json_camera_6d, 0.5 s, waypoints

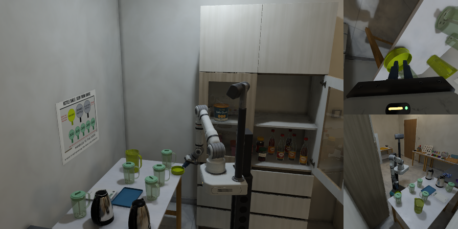R 115 475 2607, -58 69 42, -77 -31 -56, 13. Base. Camera 1255, -1 -96 -27
{"arm": {"position": [0.115, 0.475, 2.607], "rotation": [0.255, 0.649, -0.717, -0.771, -0.311, -0.555], "gripper": 0.013}, "base": [0.000, 0.000, 0.000]}

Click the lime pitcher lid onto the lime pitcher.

{"arm": {"position": [0.151, 0.505, 2.625], "rotation": [-0.084, 0.537, -0.839, -0.432, -0.778, -0.455], "gripper": 0.013}, "base": [0.000, 0.000, 0.000]}
